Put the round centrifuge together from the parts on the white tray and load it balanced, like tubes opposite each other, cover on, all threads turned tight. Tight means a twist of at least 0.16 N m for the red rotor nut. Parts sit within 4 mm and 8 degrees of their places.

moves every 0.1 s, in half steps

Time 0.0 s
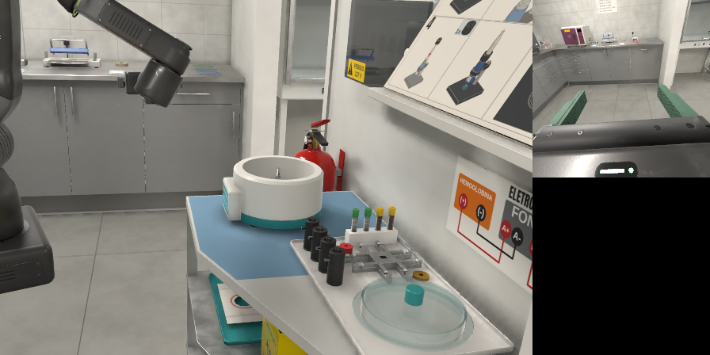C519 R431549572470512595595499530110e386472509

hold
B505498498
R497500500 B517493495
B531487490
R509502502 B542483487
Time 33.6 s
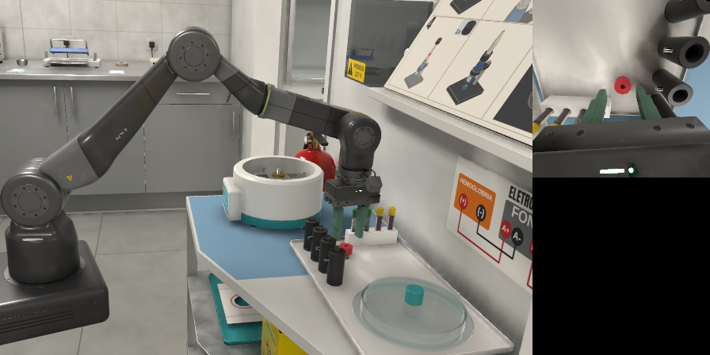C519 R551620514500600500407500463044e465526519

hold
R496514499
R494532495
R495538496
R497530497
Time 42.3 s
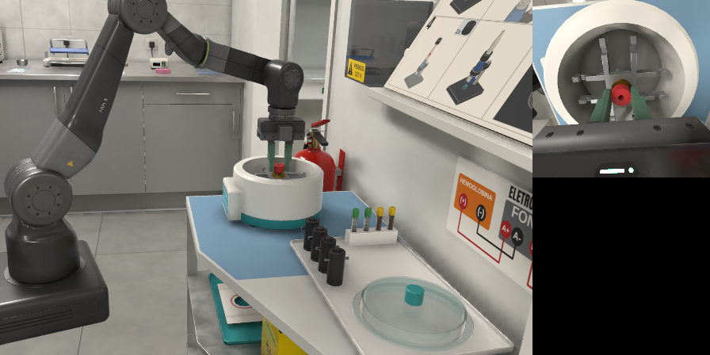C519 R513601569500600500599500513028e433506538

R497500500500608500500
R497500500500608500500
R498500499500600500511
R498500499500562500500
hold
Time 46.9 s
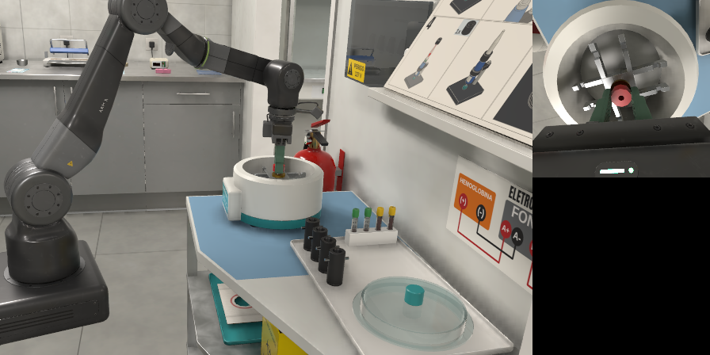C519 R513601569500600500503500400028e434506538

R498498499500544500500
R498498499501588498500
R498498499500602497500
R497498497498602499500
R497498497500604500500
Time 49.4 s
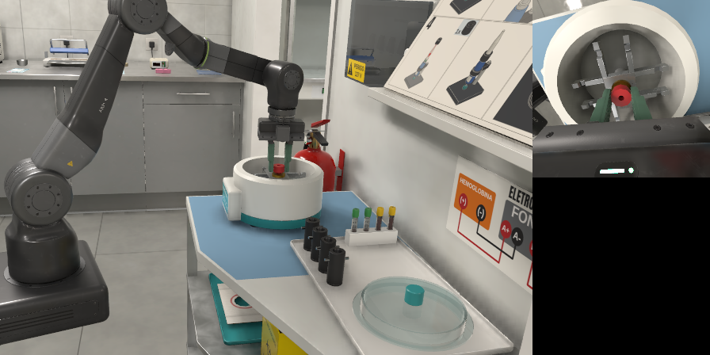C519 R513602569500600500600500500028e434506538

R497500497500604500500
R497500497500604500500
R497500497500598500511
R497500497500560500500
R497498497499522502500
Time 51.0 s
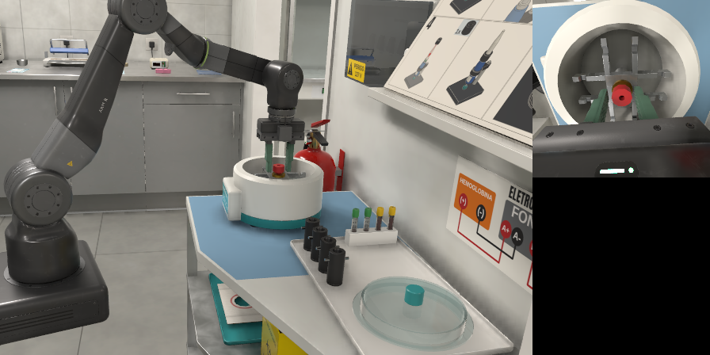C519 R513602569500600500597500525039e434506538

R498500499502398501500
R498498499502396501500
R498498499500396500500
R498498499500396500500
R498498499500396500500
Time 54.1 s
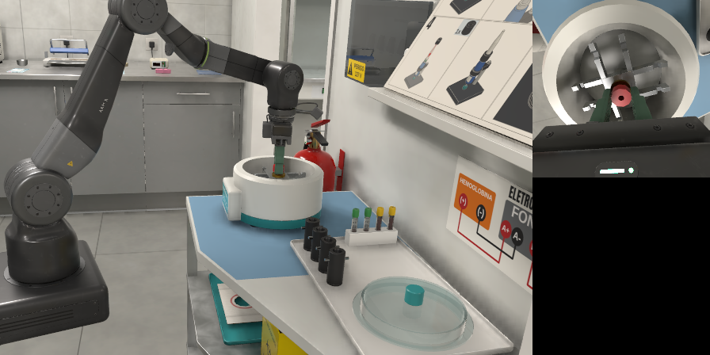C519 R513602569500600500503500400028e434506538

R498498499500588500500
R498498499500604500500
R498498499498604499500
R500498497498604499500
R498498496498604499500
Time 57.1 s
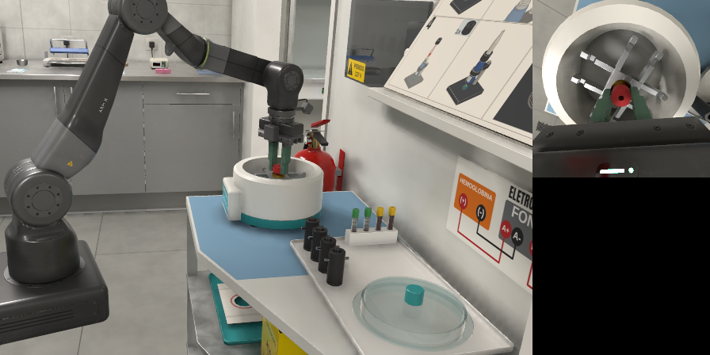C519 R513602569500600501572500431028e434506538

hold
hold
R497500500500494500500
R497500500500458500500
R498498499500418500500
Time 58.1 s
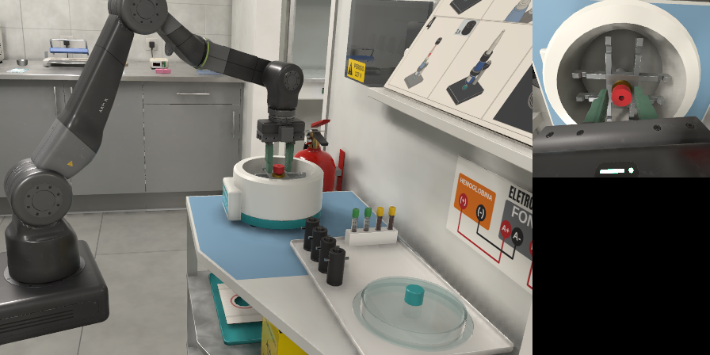C519 R513602569500600500594500534039e434506538

R498500499500396500500
R498500499500396500500
R498498499499396502500
R498498499499396502500
R497498500502398501500
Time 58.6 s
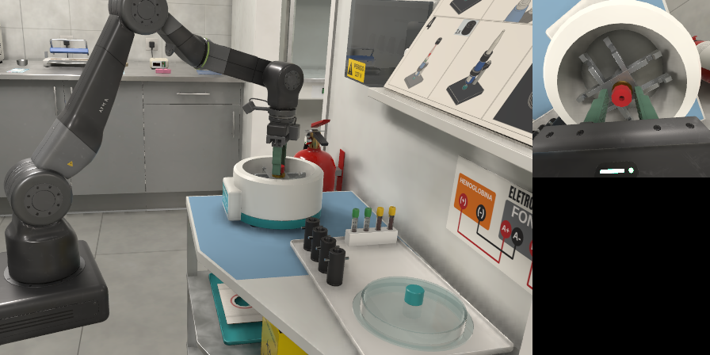C519 R513602569500600500515500599039e434506539

R498498499502398501500
R498498499500396500500
R498500499500396500500
R498498499500396500500
R498498499500396500500
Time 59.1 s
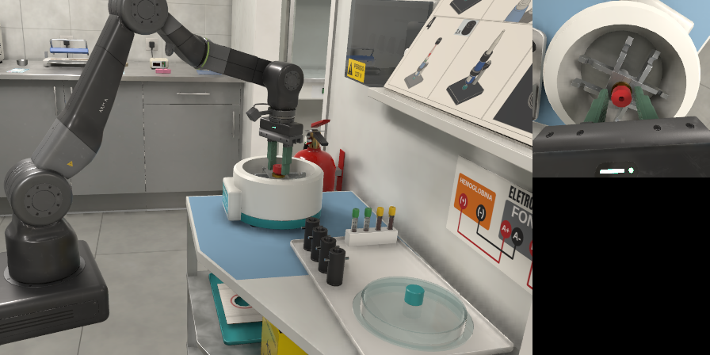C519 R513602569500600500426500567039e434506538

R498498499500396500500
R498498499500396500500
R498498499500404500500
R497500500500440500500
R497500500500478500500
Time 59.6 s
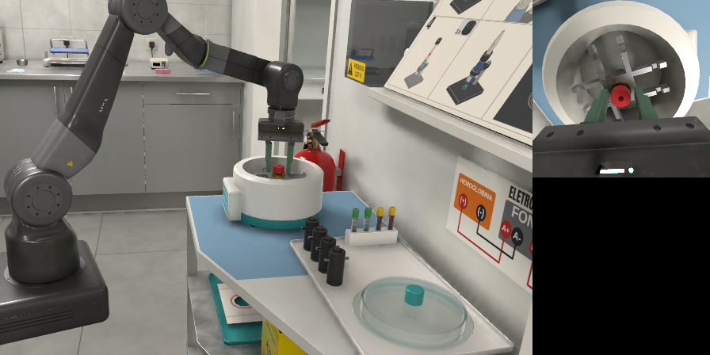C519 R513602569500600500400500498039e434506539

hold
R498498499500500500478
hold
hold
hold
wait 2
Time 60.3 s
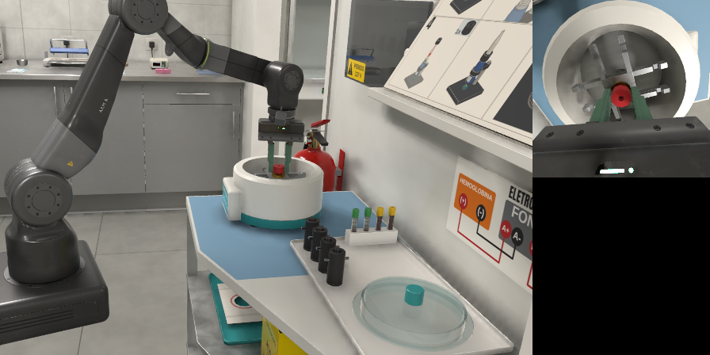C519 R513602569500600500400500498028e434506539

hold
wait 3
R497498497500540500500
R497498497500578500500
R498498499500592500500
R498498499500594500500
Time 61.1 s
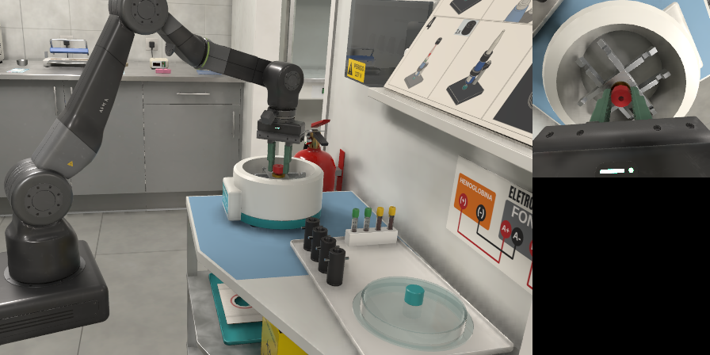C519 R513602569500600500406500534028e434506539

R498498499500594500500
R498498499500592500500
R498498499498592499500
R498498499498592499500
R498498499498592499500
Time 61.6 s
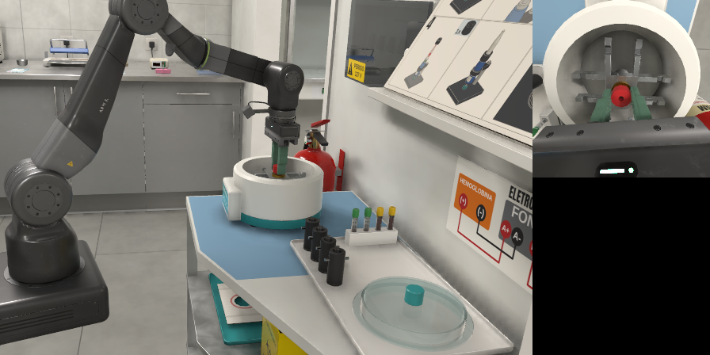C519 R513602569500600500474500597028e434506539

R498498499498586499500
R497498497498558499500
R497498497498526499500
R497498497498512499500
R497498497500510500500
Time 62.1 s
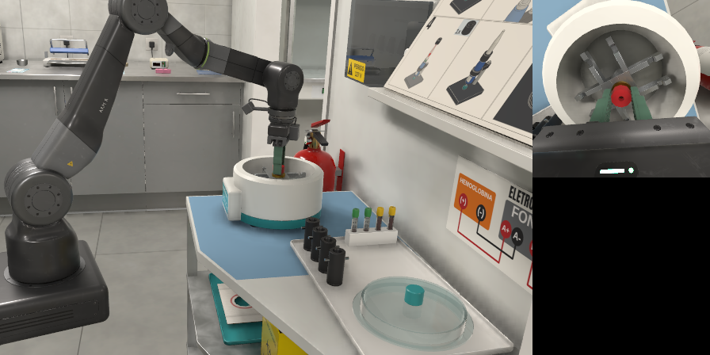C519 R513602569500600500520500598028e434506538

R497498497500508500500
R497498497498508499500
R497498497500508500500
R497498497500510500500
R497498497500510500500
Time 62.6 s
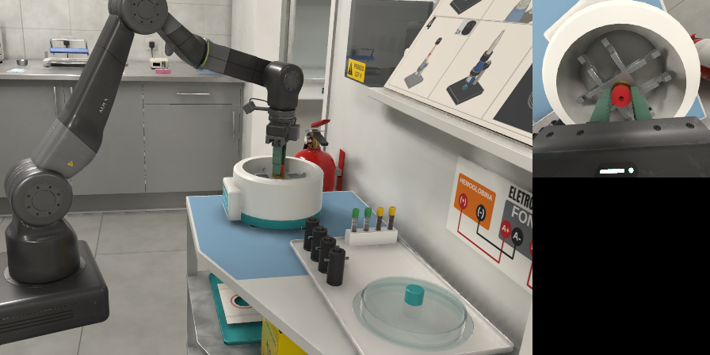C519 R513602569500600500527500596028e434506538

R497498497500510500500
R497498497500508500500
R498498499500500500500
hold
hold
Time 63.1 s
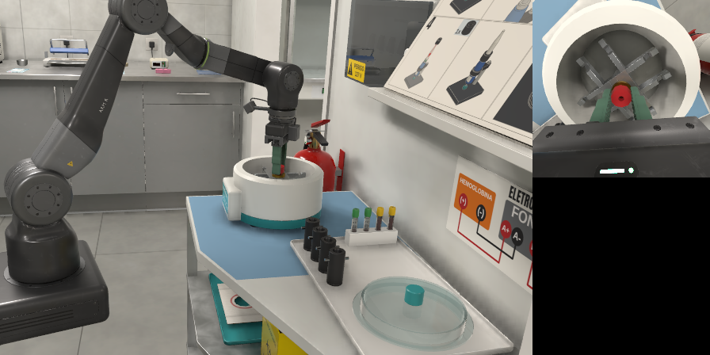C519 R513602569500600500532500595028e434506538

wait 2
R498498499500508500500
R498498499500518500500
R498498499500526500500
R498498499500528500500
R498498499500526500500
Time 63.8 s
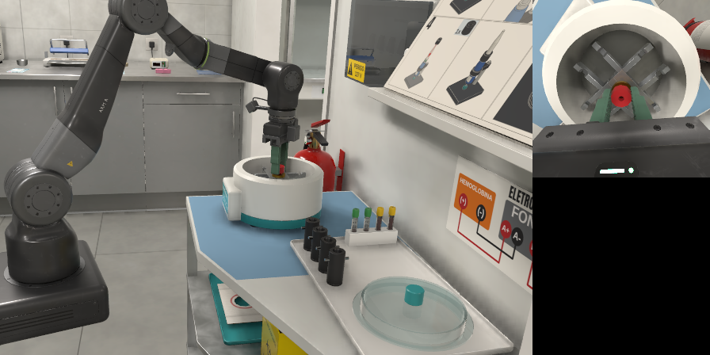C519 R513602569500600500544500590028e434506538

R498498499500526500500
R498498499500520500500
R498498499500514500500
R498498499500500500500
hold
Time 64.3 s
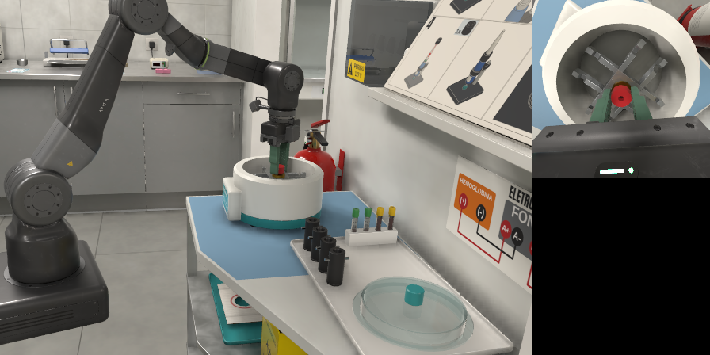C519 R513602569500600500557500582028e434506538

hold
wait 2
R498498499500508500500
R498498499500518500500
R498498499500526500500
R498498499500528500500
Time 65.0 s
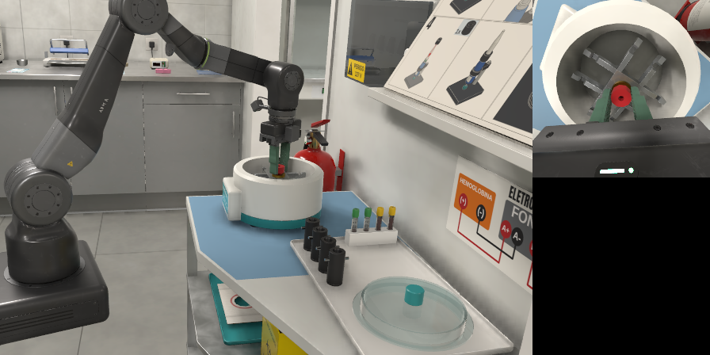C519 R513602569500600500565500576029e434506538

R498498499500522500500
R498498499500514500500
R498498499500512500500
R498498499500510500500
R497498500500510500500
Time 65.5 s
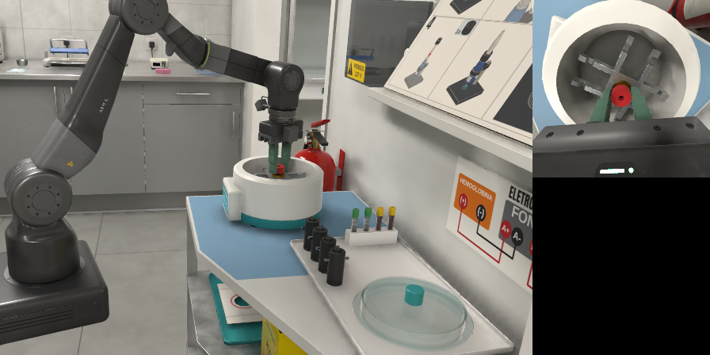C519 R513602569500600501574500567029e434506538

R497498500500512500500
R498498499500518500500
R498498499500522500500
R498498499498526499500
R498498499498526499500
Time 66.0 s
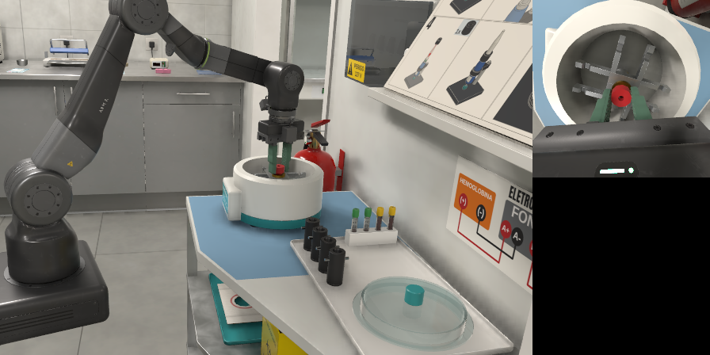C519 R513602569500600500584500554028e434506539

R498498499500526500500
R498498499500526500500
R498498499500526500500
R497498500500526500500
R498498499500494500500
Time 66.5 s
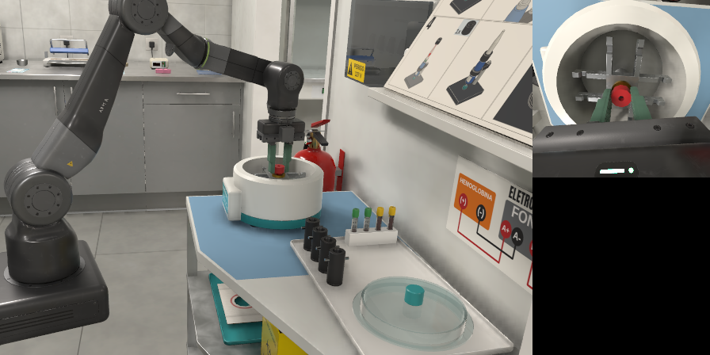C519 R513602569500600500594500534028e434506539

hold
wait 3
R498498499500500500510
R498496499500500500511
hold
hold
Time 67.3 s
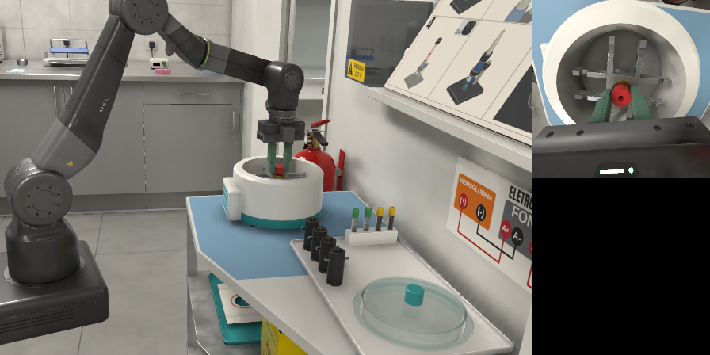C519 R513602569500600500592500540038e434506539

hold
hold
hold
R498476499
R501454493503502500500
R508454470507508498500
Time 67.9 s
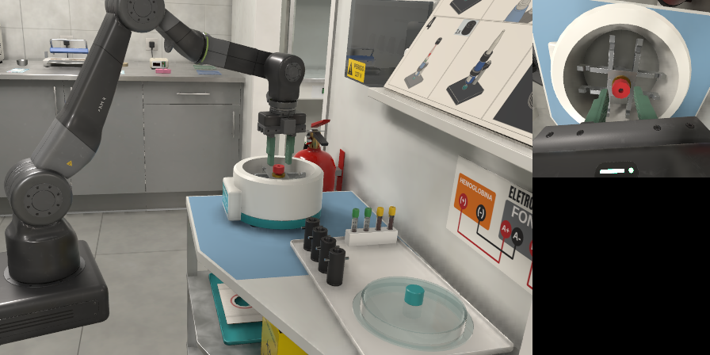C519 R514596568500600502592499539038e432505537

R517470446511516499503
R526482430517522499500
R531490421523524498505
R530496420524526500500
R528500424523526501503
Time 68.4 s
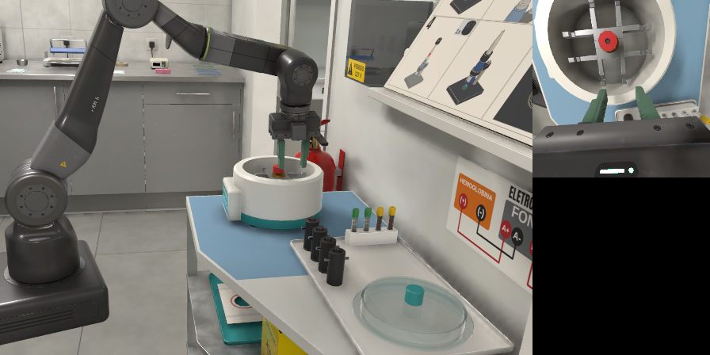C519 R521592548503598520598493517046e433503526

R529506427524524502500
R528510424526524504500
R528514424524524505500
R528518424524524505500
R527530428522522505500
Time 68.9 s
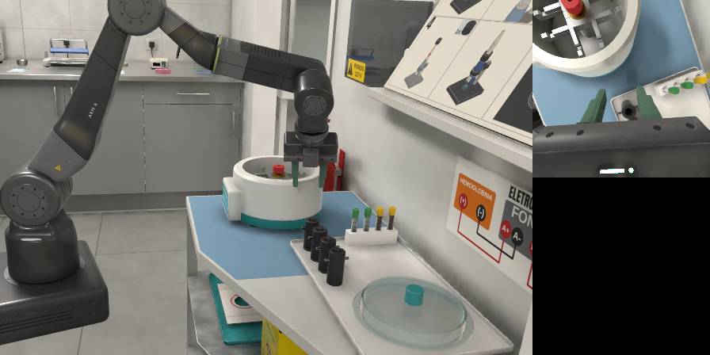C519 R530597528506591541600496493046e440505514

R522540435519518506500
R514544459513512503500
R504540483507506501500
R498524496
hold
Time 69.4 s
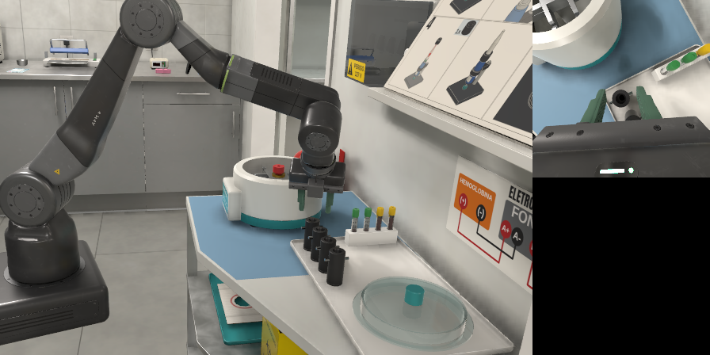C519 R533606520507587548599500485046e448510507

R496498502500500500500
hold
R499498502
hold
R496506499
R493520496500502500500
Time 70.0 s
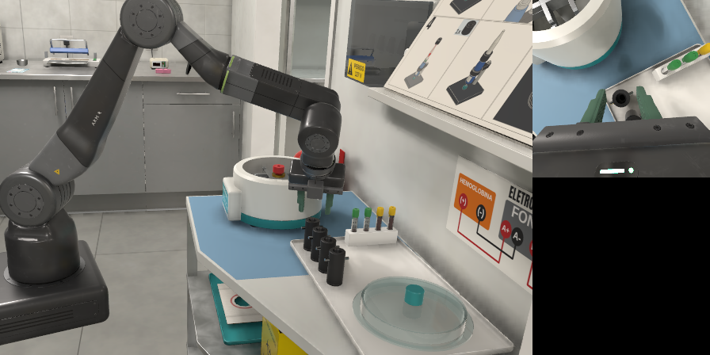C519 R532608520507587548599500485046e448510507

R494530495500504500500
R496530499
R497520500
hold
hold
R497498500500500500475
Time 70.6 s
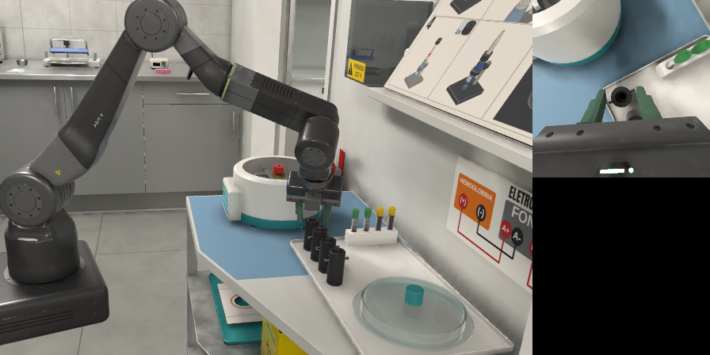C519 R532613519508587548599500484046e450511507

hold
hold
hold
hold
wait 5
R497498503
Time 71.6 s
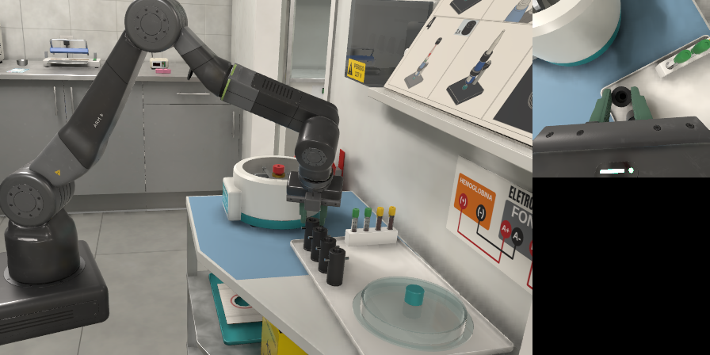C519 R532613519508587548599500484029e450511507

hold
R496498502
R496498502
hold
R499494502
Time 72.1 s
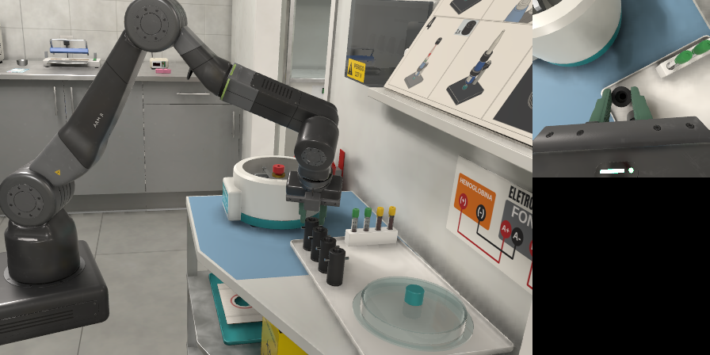C519 R532613520508587548599500484029e450511507

R497472500
R497448500
R497436500
R497432503
R493422515500502500500
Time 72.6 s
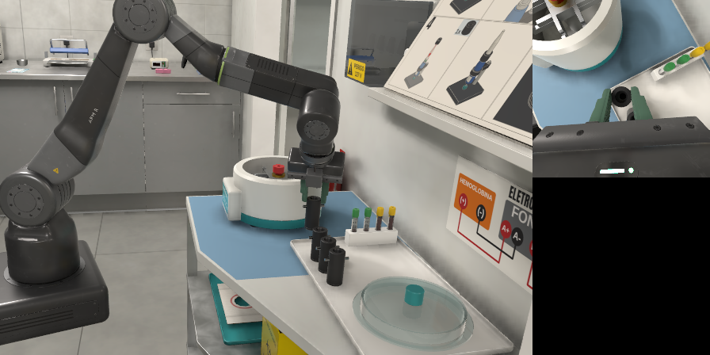C519 R532601520508587548599500484029e445508507

R486414528498506499500
R478418547
R471428565501502498500
R465442578
R460456587
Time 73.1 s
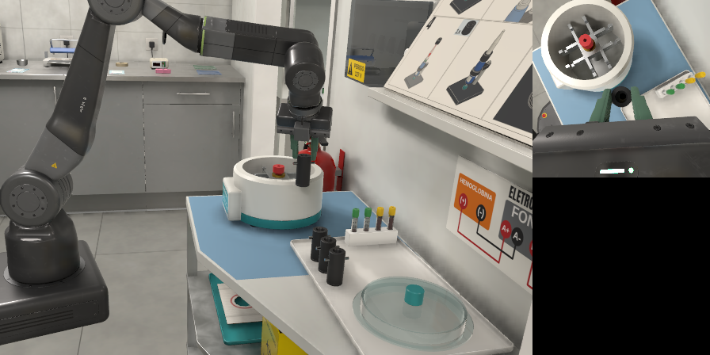C519 R526581534510587548598500481029e431500512

R459472591
R460490589500496500500
R467512572
R475530550
R485538527
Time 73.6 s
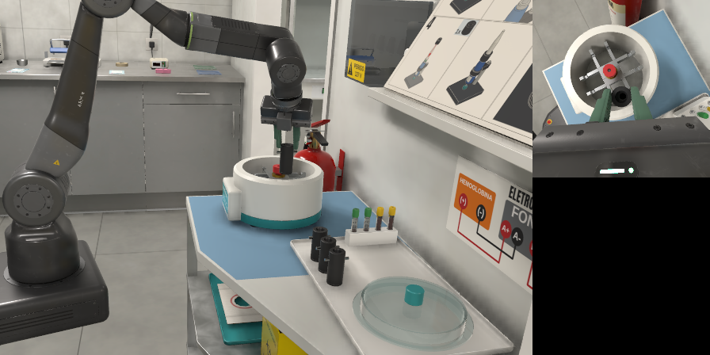C519 R517581555509587548598500482029e424498518

R494538510
R497522500
R498506499
hold
hold
R498500499
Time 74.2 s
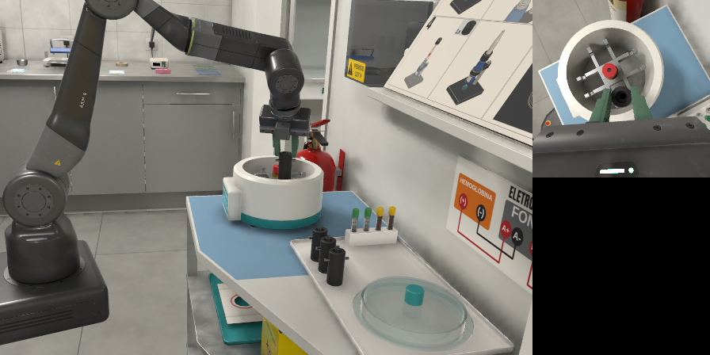C519 R517586556509587548598500482029e426499519

R498504499
R498508496
R498510496
R498510499
R498510499
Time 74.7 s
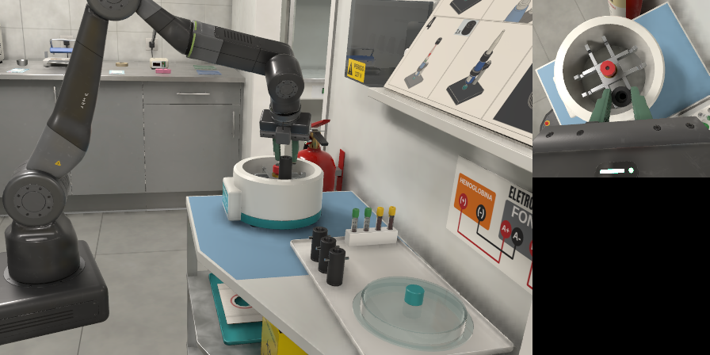C519 R517589555509587548598500482029e427499519

R498510499
R497510500
R497508500
R497508500
R497510500
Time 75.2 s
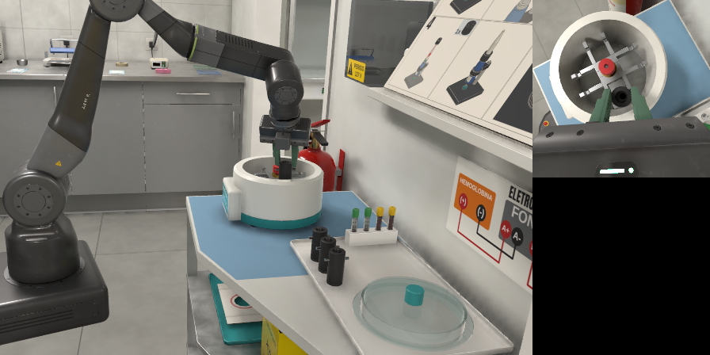C519 R517592555509587548598500482029e428500520

R497510500
R498508499
R498508499
R497510500
R497510500
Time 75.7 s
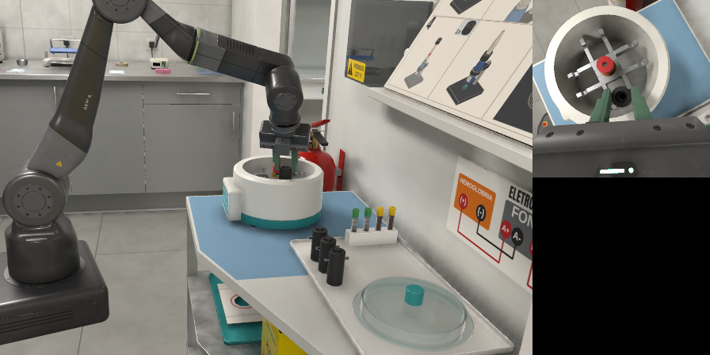C519 R517596555509587548598500482029e429500520

R497510500
R498508499
R498508499
R498510499
R497510500
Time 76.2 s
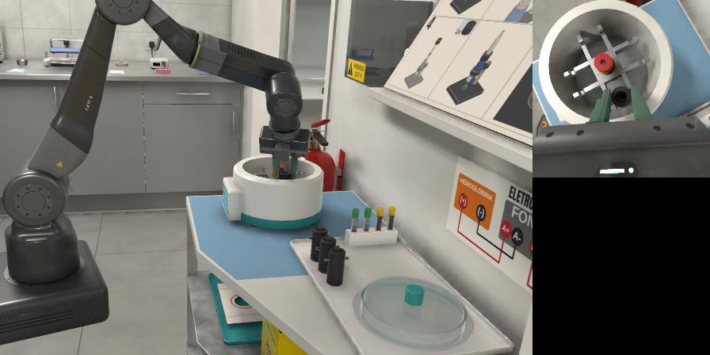C519 R517599555509587548598500482029e431501520

R496508499
R496508499
R498510499
R498510499
R497508500
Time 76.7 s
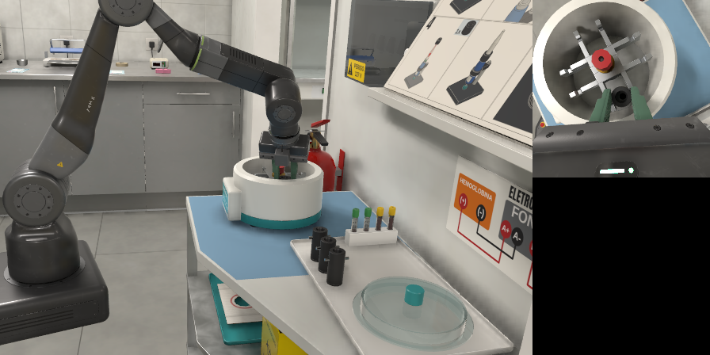C519 R517602555509587548598500482029e432501521

R497508500
hold
hold
hold
R497498500500500500510
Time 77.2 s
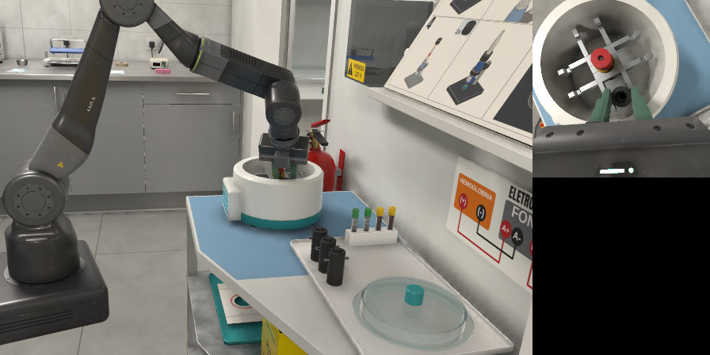C519 R517603555509587548598500482029e433502521

R497498500500500500509
hold
hold
hold
hold
hold
